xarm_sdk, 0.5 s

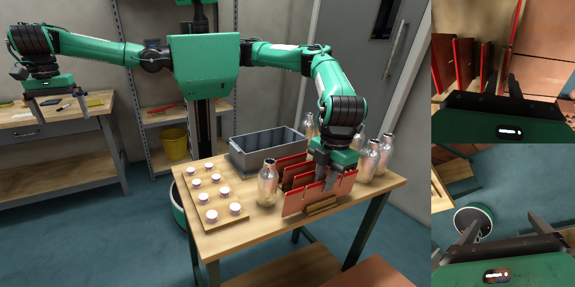R 440 -536 257, 0 0 -100, 0 -100 0, 110. L 789 149 88, 1 0 -100, 100 8 1, 24. Base. Camera 1134 -253 466, -85 23 -48, 29 96 -4
right.set_servo_cartesian([440.5, -536.1, 257.2, -179.9, 0.1, -0.1])
right.set_gripper_position(850)
left.set_servo_cartesian([788.7, 148.6, 88.4, 179.6, 0.0, 94.4])
left.set_gripper_position(186)
base.move(0.0, 0.0, 0.0)

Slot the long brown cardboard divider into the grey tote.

right.set_servo_cartesian([440.4, -535.9, 257.2, -180.0, 0.1, -0.1])
left.set_servo_cartesian([788.5, 149.0, 88.7, 179.5, 0.0, 94.4])
left.set_gripper_position(1)
base.move(0.0, -0.2, 0.0)
